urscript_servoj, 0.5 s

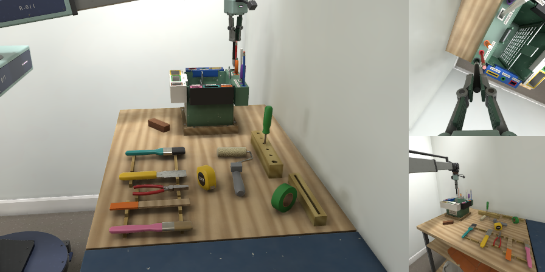R joints -12 98 207 204 0 -98 72, 894 179 295, 0 0 -100, -87 -50 0, 12. Torso joints 691. Base. Camera 644 -1293 560, 8 91 -41, 100 -9 0
servoj([-0.2091, 1.7102, 0.207, 0.204, -0.0002, -1.7084, 1.2618])
rq_move(224)
set_torso([0.691])
set_base([0.000, 0.000, 0.0000])

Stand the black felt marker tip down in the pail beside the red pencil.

servoj([-0.2123, 1.6912, 0.207, 0.203, -0.0085, -1.6920, 1.2637])
rq_move(255)
